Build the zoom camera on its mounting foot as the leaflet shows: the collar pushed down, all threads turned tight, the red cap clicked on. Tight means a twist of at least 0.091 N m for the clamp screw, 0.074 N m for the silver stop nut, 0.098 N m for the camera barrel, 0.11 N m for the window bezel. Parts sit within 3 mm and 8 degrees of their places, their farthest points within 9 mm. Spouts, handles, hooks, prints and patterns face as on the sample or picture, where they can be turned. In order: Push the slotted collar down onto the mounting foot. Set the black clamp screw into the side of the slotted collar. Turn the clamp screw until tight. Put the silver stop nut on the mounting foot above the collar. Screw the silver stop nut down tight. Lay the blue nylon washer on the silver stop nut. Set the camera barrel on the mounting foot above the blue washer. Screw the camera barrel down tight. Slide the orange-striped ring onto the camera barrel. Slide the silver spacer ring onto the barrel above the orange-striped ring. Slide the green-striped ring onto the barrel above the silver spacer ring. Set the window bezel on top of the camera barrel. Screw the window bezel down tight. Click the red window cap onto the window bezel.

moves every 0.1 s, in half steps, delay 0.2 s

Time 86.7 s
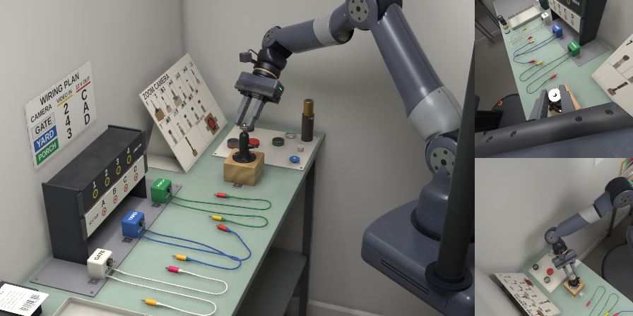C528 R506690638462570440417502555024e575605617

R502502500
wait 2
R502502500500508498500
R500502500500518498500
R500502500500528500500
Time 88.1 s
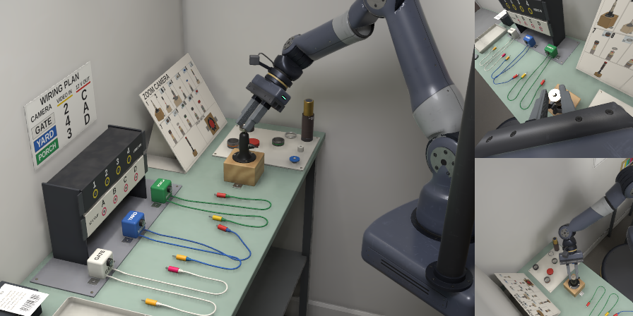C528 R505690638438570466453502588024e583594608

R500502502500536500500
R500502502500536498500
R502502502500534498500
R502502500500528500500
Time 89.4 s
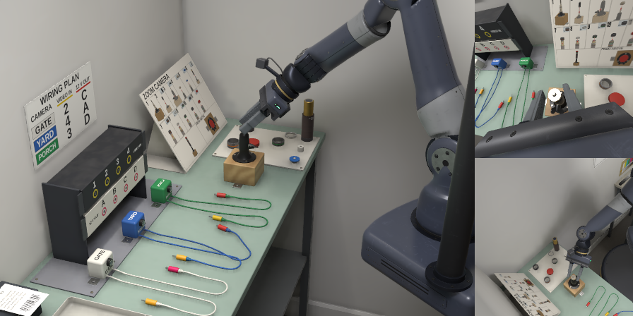C528 R505691639430572498498502600038e586588597

R506500501525456445500
R508502503527440445500
R508500503525426443500
R506500501520416450500
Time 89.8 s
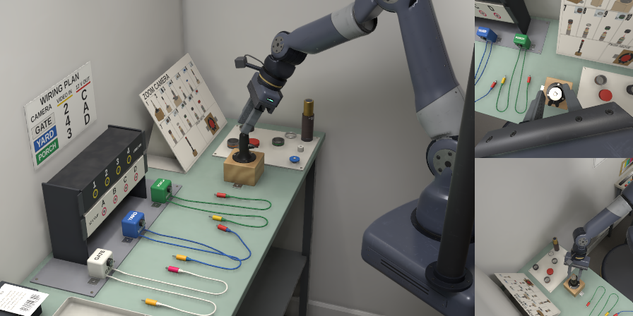C528 R506691639469595498465491593038e580590596

R504498501515406462500
R504498501509402475500
R504500501504400486500
R504500501501398494500
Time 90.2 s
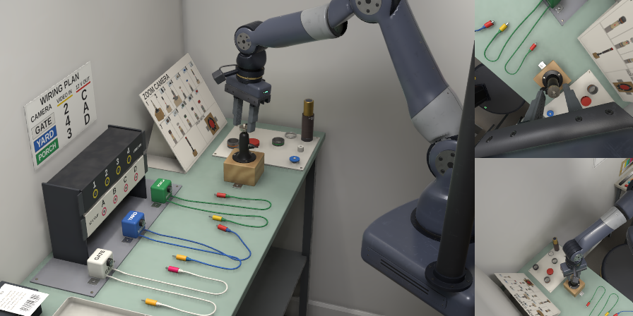C528 R507691640498600500417498556038e571596597

R502500498500396498500
R502498498500394500500
R502498500500396500500
R502498500500398500500
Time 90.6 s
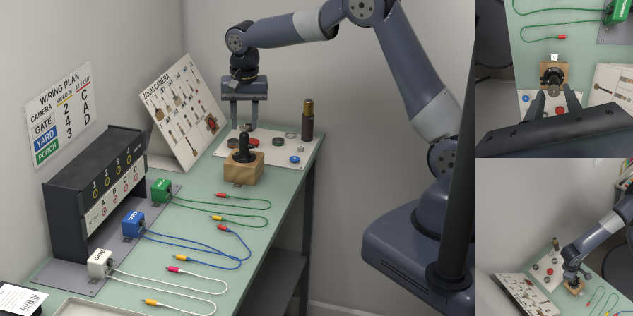C528 R507691640502600500402502481038e570597597

R502500500500396500500
R502500498500396498500
R502498498500396498500
R502498500498396500500
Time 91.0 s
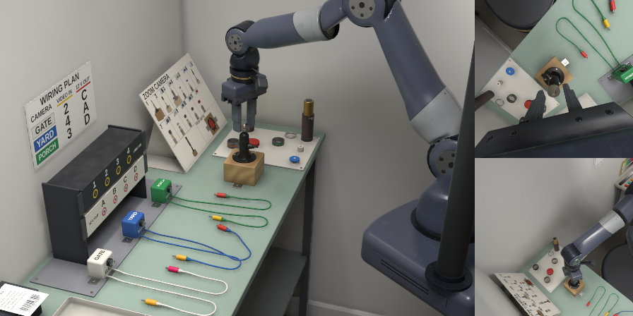C528 R507691640502600500444501417038e570597597

R502498500498396500500
R502500500500398500500
R502498498500396500500
R502498500500396500500
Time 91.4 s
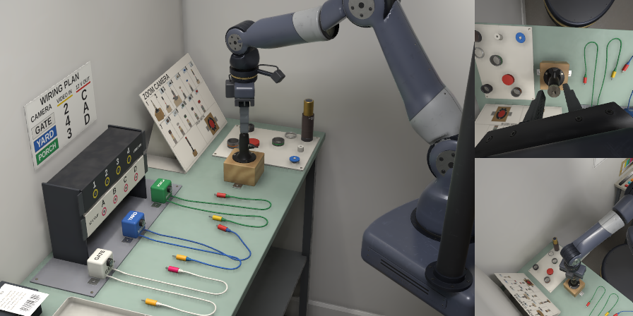C528 R507692640502600500529499404038e570597597

R502498500500394500500
R502500500500396500500
R502500498500398500500
R502500498500398500500
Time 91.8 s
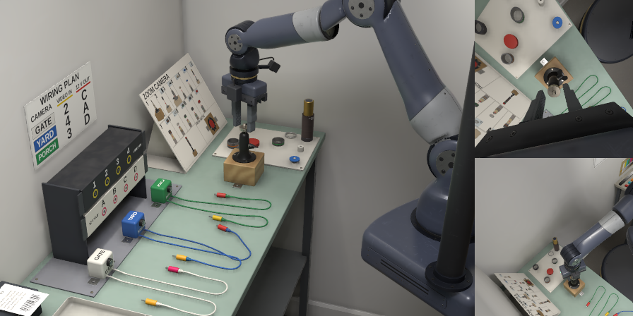C528 R507692640502600499584498446038e570597598

R502502500500398500500
R502504500500398500500
R502504500500398500500
R502504498500414500500
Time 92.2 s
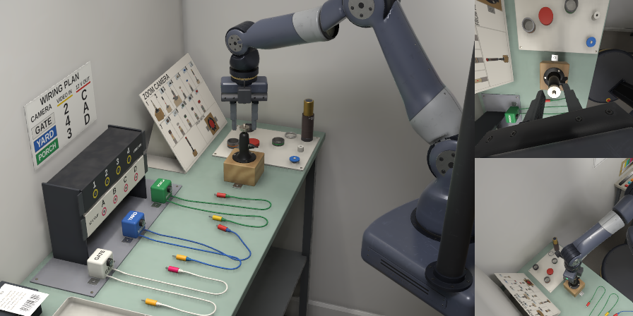C528 R507692640502600500598498520038e570597598

R504502499500438500500
R502500500500464500500
R502500500500486500500
hold
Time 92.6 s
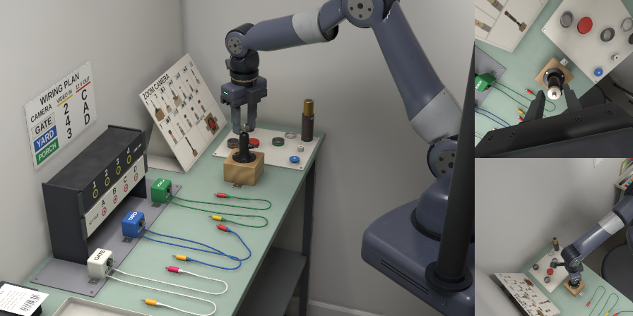C528 R507693640502600500572499569038e569597598

hold
R502498500500500500483
R502496500
R504494501
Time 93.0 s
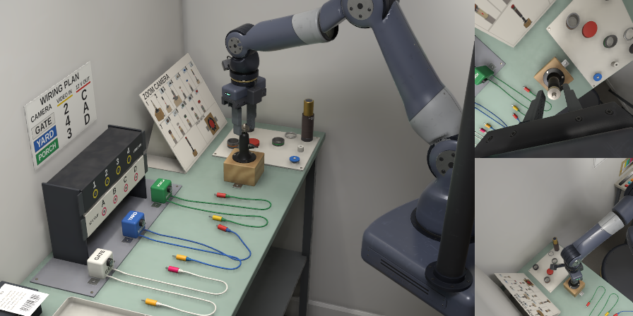C528 R507693640502600500570499572038e569597598

hold
hold
R504494501500502500496
hold
hold
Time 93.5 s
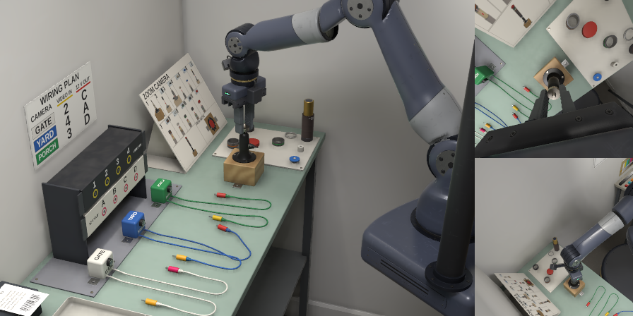C528 R507693640502600499570499572024e569597598

R502494500502536500500
R502494500502574500500
R502494500500596502500
R502494500500608502500
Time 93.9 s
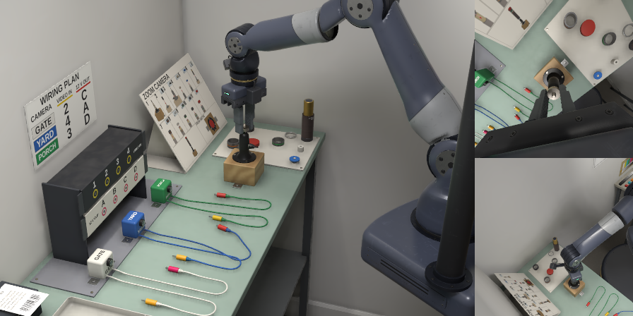C528 R507693640502600500582498557024e569597598

R502494500502614500500
R502494500502614500500
R502494500502614502500
R502494500502616502500
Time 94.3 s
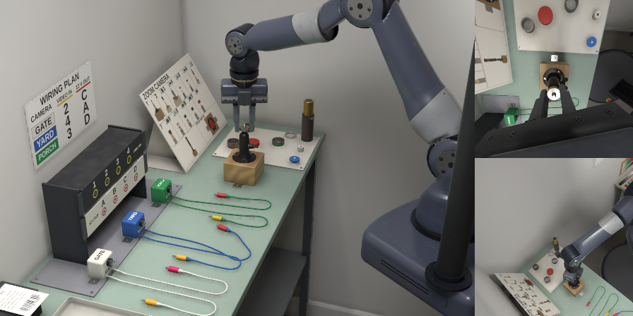C528 R507693640502600500598498479024e569597598

R502494500500614502500
R502494500500614502500
R502494500502614500500
R502494500502616500500
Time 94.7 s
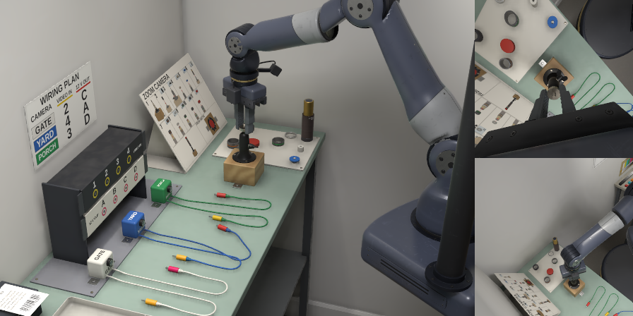C528 R507693640502600499538498407024e569597598

R502494500502616502500
R502496500502614502500
R502496500502614500500
R502496500502614500500
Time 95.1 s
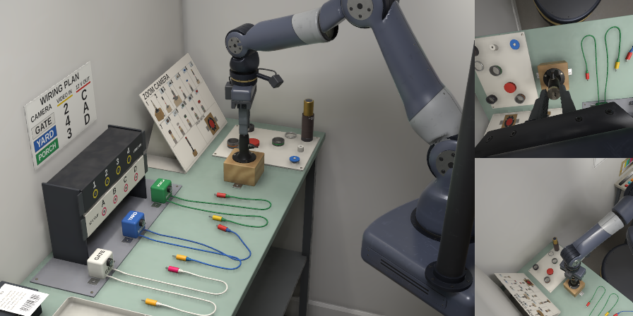C528 R507693640502600499463500407024e569597598

R502496500502614500500
R502496500502616500500
R502496500502614500500
R502496500502614500500
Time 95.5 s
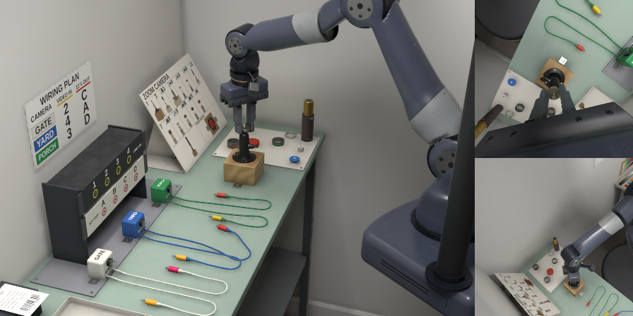C528 R507693640502600499405502468024e569597598

R502496500502616500500
R502496500502616500500
R504496501502614502500
R504496501502614502500
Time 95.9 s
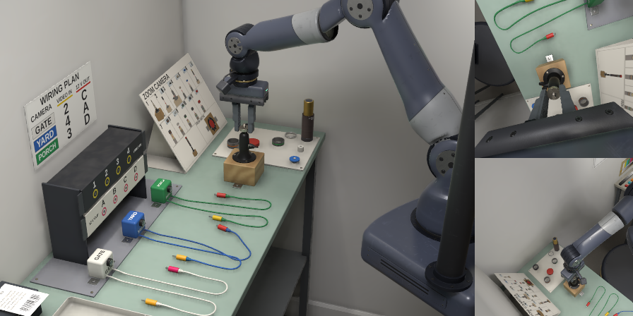C528 R507693640502600499415502552024e569597598

R504496501500614500500
R504496501500610500500
R504496501502598500500
R504496501502584500500
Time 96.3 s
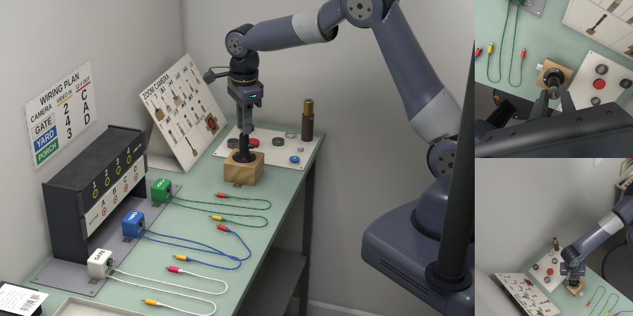C528 R507693640502600499484501599024e569597598

R504496501502558500500
R504496501502532500511
R504496501502514500500
hold
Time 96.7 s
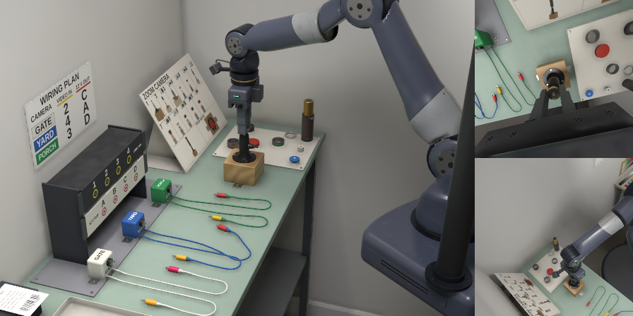C528 R507693640502600499537500593024e569597598

R502498498
hold
hold
hold
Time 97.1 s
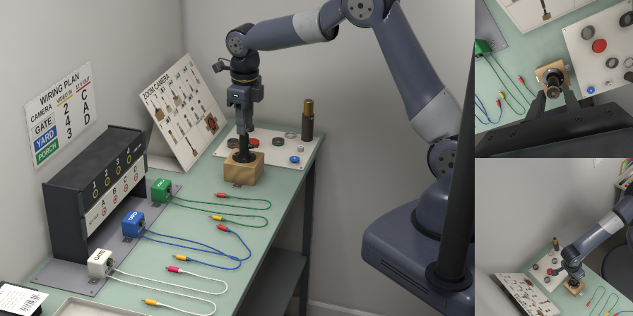C528 R507693640502600500541499591035e569597598

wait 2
R502498500500464500500
R502498500500426500500
R502498500498402500500
R502498500498390500500
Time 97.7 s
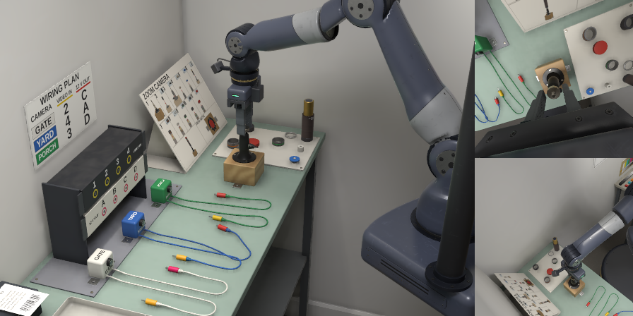C528 R507693640502600500523499597035e569597598

R502500500500386500500
R502498498500384500500
R502498498500384500500
R502498500500386500500
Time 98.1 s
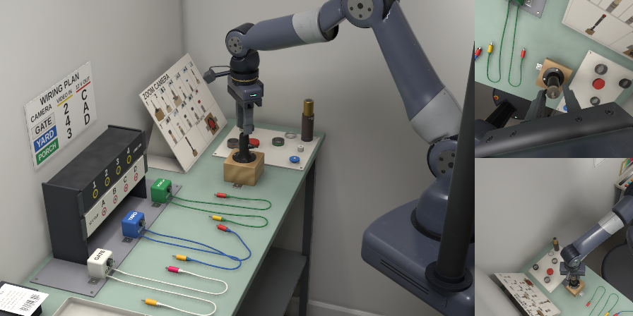C528 R507693640502600500444501583035e569597598

R502498500500384500500
R502498500500386500500
R502498498500386498500
R502498498500384498500
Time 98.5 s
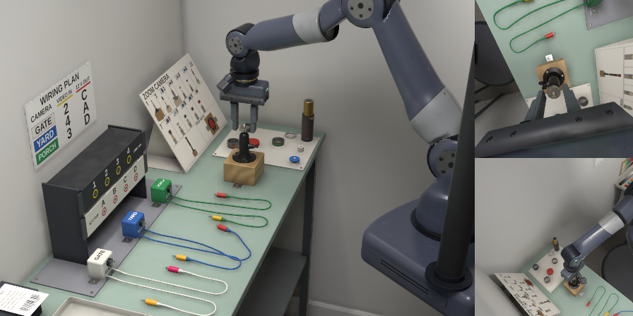C528 R507693640502600500401502511035e570597598

R502498500500384500500
R502498500498386500500
R502498500500386498500
R502500498500386500500
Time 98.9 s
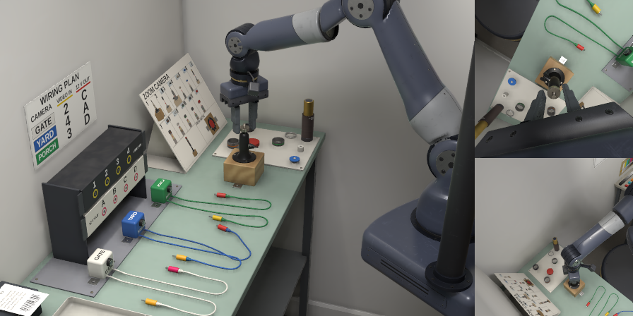C528 R507693640502600500428501431035e569597598

R502500498500384500500
R502498500500386500500
R502498500500386498500
R502498500500386498500
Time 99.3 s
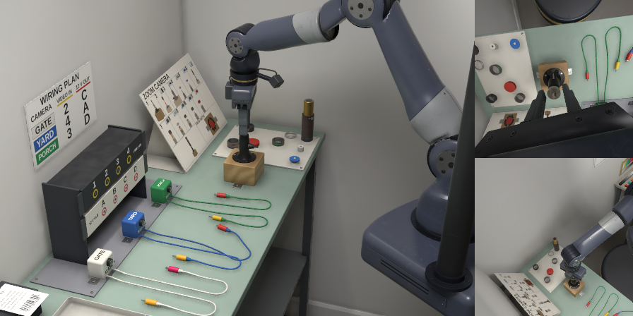C528 R507693640502600500506500400035e570597598

R502498498500386500500
R502498498500384500500
R502498500500386500500
R502498500500386500500
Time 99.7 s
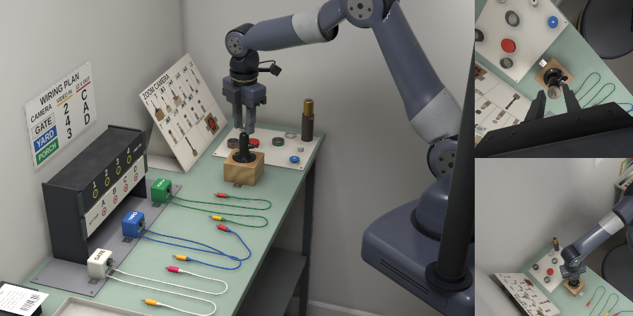C528 R507693640502600500586498449035e569597598

R504498501500386498500
R502498500500386498500
R502498500498400500500
R502498498498418500500
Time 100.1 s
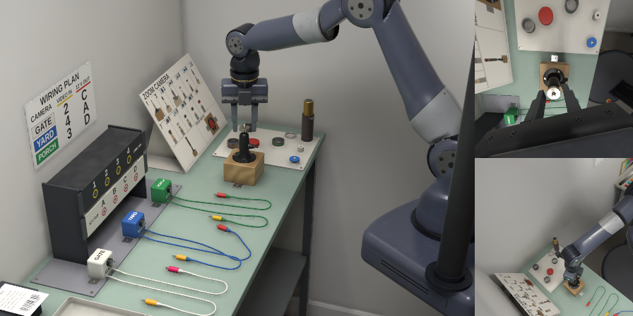C528 R507693640502600500597498522035e569597598

R502498498500444500500
R502500500500470500486
R502500500500488500500
hold
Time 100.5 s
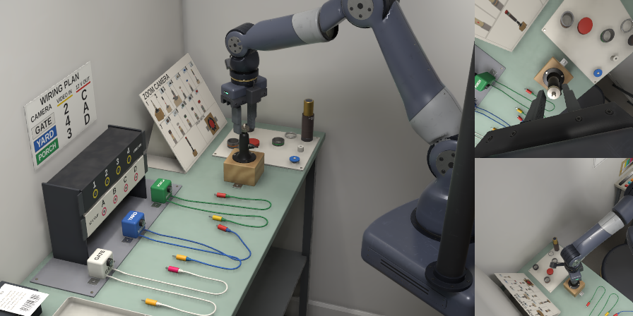C528 R507693640502600500572499569035e569597598

hold
hold
R504498501500500500496
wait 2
R504498501500536500500
R502498500502574502500
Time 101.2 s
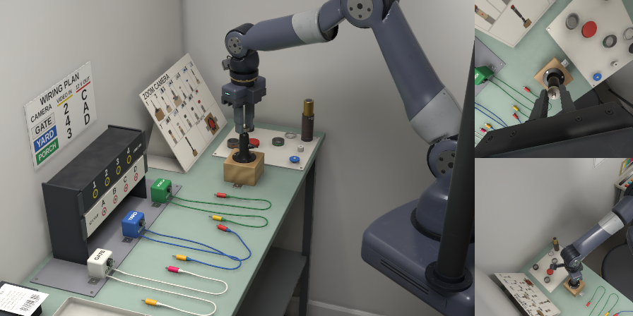C528 R507693640502600499570499571024e569597598

R502498500502598500500
R502498500500610500500
R502498500500612502500
R502498500502614502500
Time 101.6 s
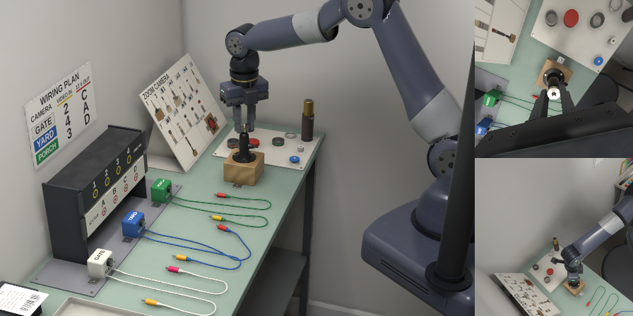C528 R507693640502600500599498511024e569597598

R502498500502614502500
R502498500502616502500
R502498500500614502500
R502498500500614502500
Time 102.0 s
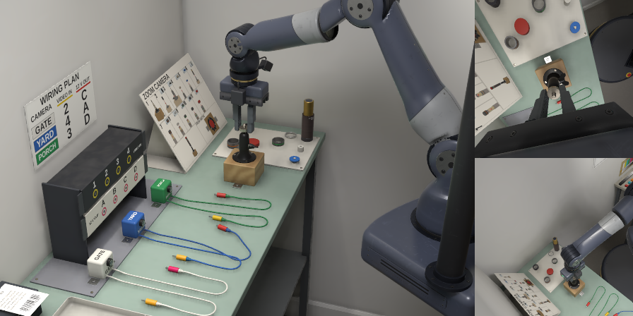C528 R507693640502600500580498440024e569597598

R502498500502616500500
R502498500502614500500
R502498500502614502500
R502498500502614502500
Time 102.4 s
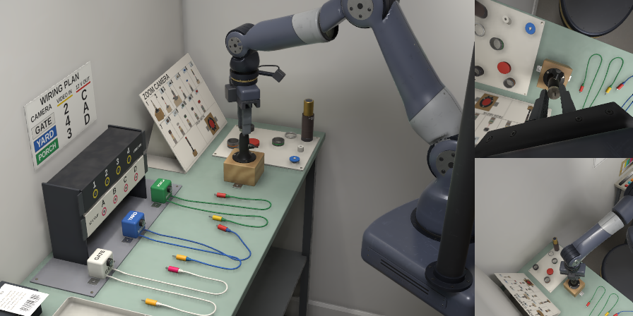C528 R507693640502600499505499400024e569597598

R502498500502616500500
R502498500502614500500
R502498500502614500500
R502498500502614500500
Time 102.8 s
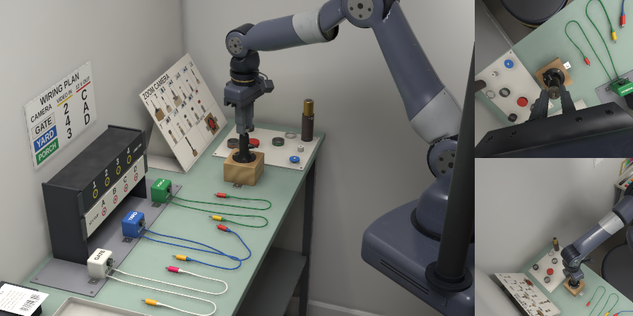C528 R507693640502600499427501432024e569597598

R502498500502614500500
R502498500500614500500
R502498500500614502500
R504498501502616502500
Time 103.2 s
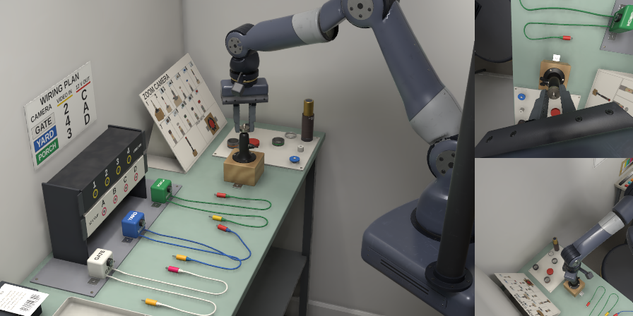C528 R507693640502600499402502522024e569597598

R504498501502616500500
R504498501502614500500
R504498501502614502500
R504498501502612502500
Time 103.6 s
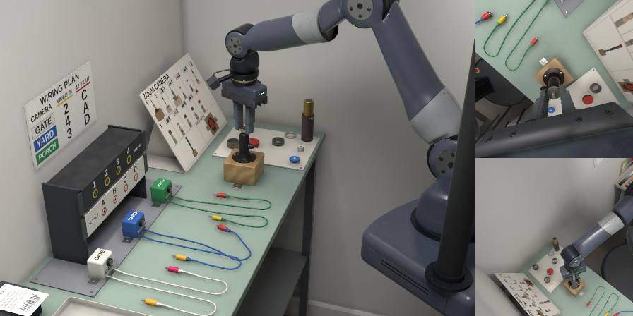C528 R507693640502600499445502583024e569597598

R504498501502600500500
R504498501500584500500
R504498501500558500500
R504498501502532500511
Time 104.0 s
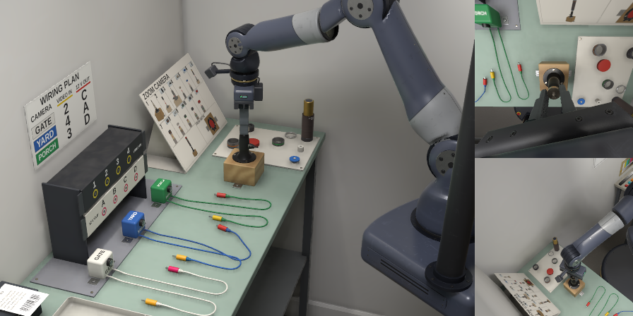C528 R507693640502600499520500598024e569597598

hold
R502498500500504500500
hold
hold
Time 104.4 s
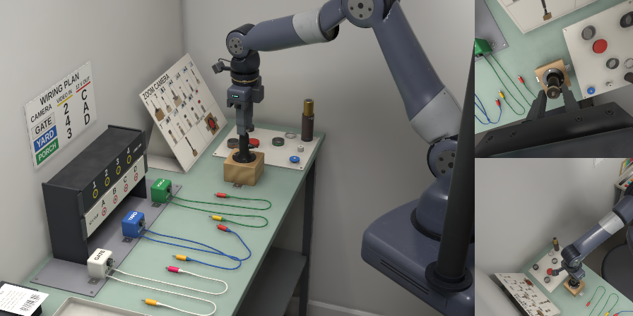C528 R507693640502600500541499591035e569597598

hold
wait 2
R502498498500464500500
R502498498500424500500
R502498498500402500500
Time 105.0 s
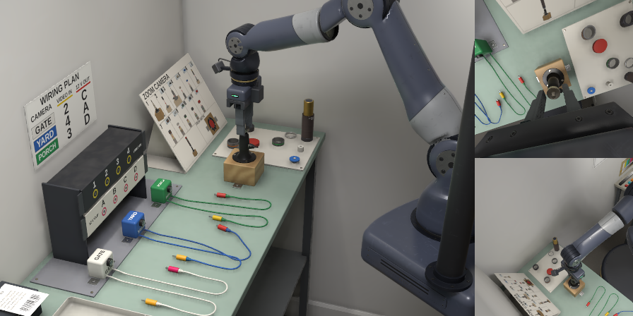C528 R507693640502600500531500595035e569597598

R502498500500392500500
R502498500500386500500
R502498500500386500500
R502500500500386498500
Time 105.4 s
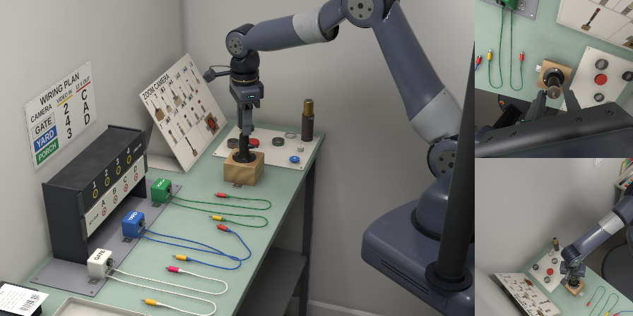C528 R507693640502600500444501583035e569597598

R502498500500384498500
R502498498500386500500
R502498498498388500500
R502498500498386500500
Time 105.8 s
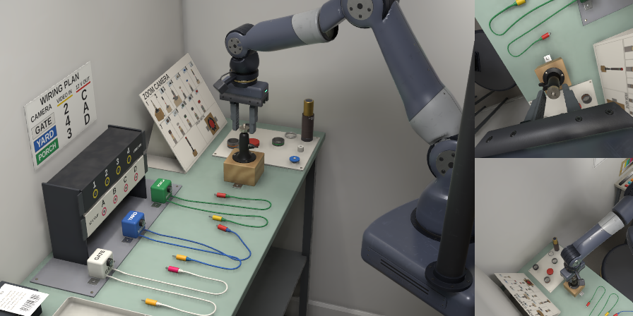C528 R507693640502600500402502521035e569597598

R502498500500386500500
R504500501500386500500
R502500498500384498500
R502498500500384500500
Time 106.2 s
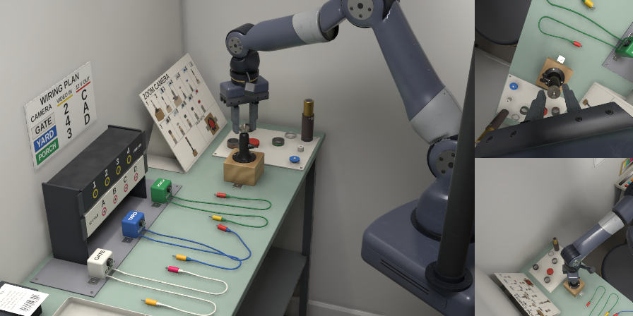C528 R507693640502600500420501440035e569597598

R502498500500384500500
R502498500500386500500
R502498498500388498500
R502498498500386498500
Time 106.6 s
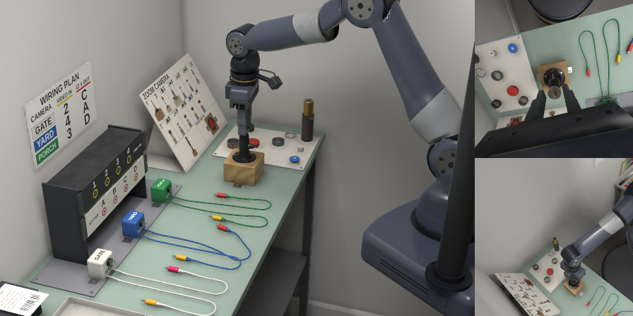C528 R507693640502600500495500400035e569597598

R502498500500384500500
R502498500500386500500
R502498500500386500500
R502498498500386500500
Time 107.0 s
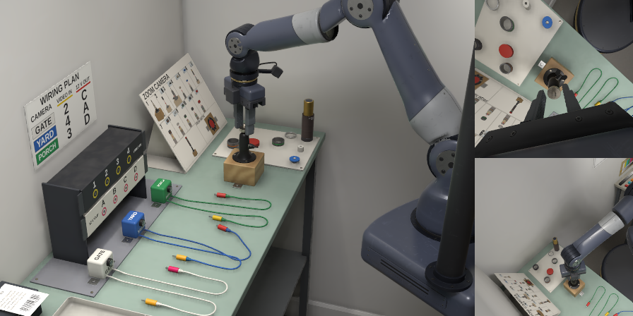C528 R507693640502600500580498440035e569597598

R502498500500386500500
R502498500500386498500
R502500500500388498500
R502500498500400500500
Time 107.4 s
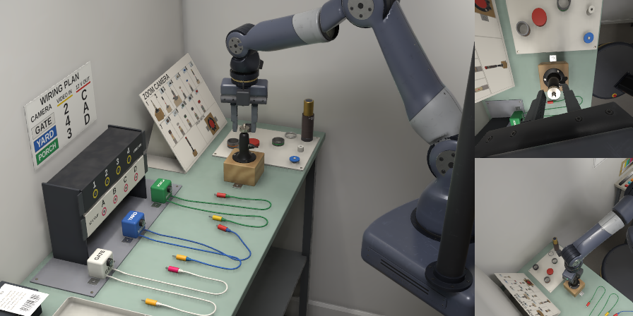C528 R507693640502600500599498512035e569597598

R504498499498416500500
R502498500500444500500
R502498500500468500486
hold
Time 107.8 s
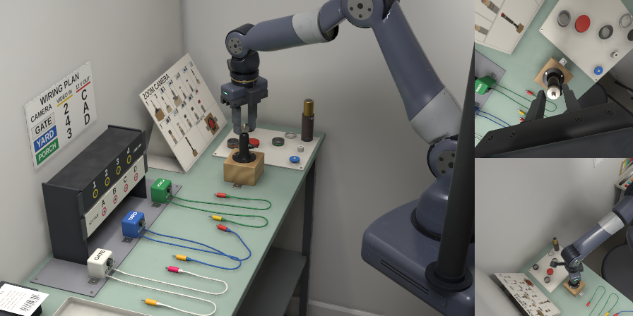C528 R507693640502600500574499567035e569597598

R502498500
hold
hold
R502498500500500500496
hold
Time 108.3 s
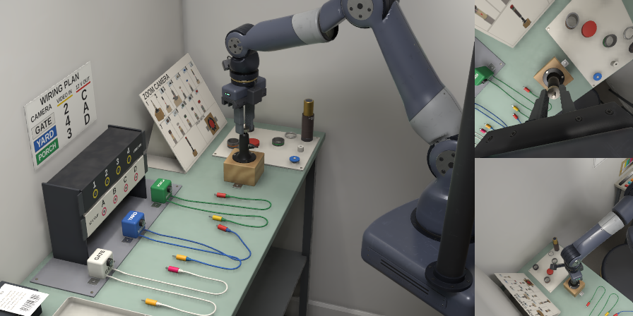C528 R507693640502600500570499571024e569597598

hold
R502498500500532502500
R502498500500564502500
R502498500500584500500
R502498500502594500500
R502498500502600500500
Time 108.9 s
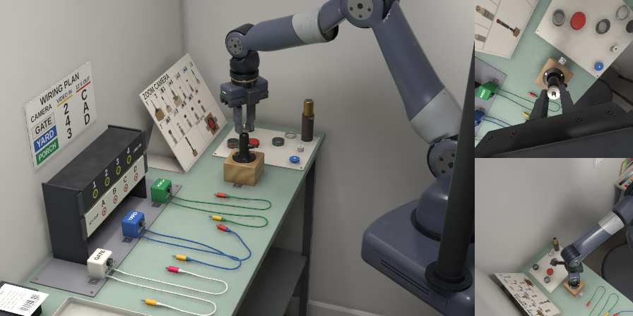C528 R507693640502600499596498528024e569597598

R502498500500600502500
R502498500500600502500
R502498500502598500500
R502498500502598500500
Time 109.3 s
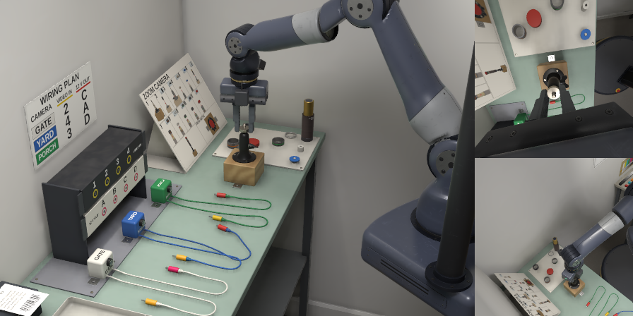C528 R507693640502600499593498463024e569597598

R504500501502600502500
R504500501502602502500
R504500501500600500500
R504500501500598500500
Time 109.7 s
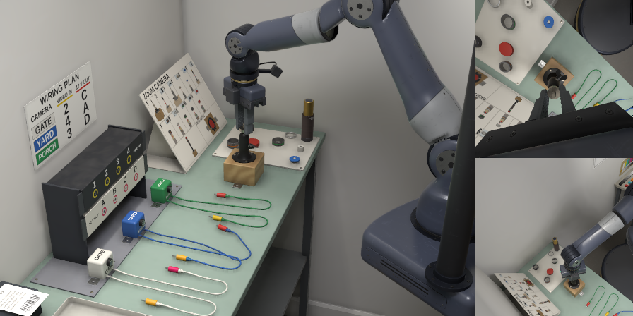C528 R507693640502600500542499409024e569597598

R504500501502600500500
R504500501502602500500
R504500501502600500500
R504500501502600500500
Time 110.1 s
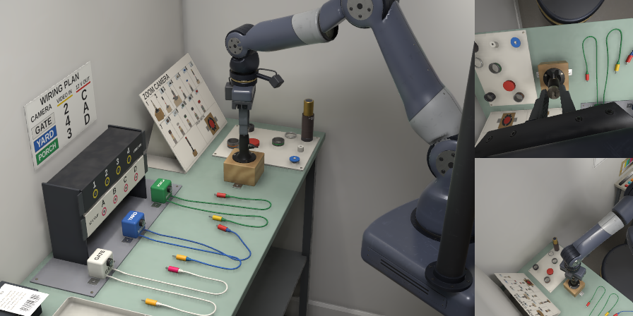C528 R507694640502600499469500405024e569597598

R504500501502600500500
R504500501502600500500
R502500500502598500500
R502500500500600500500
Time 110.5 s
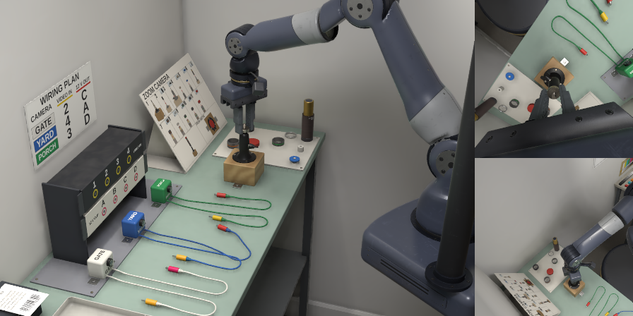C528 R507694640502600500412502452024e569597598

R502500500500600502500
R502500500502600500500
R502500500502600500500
R502500500502598502500
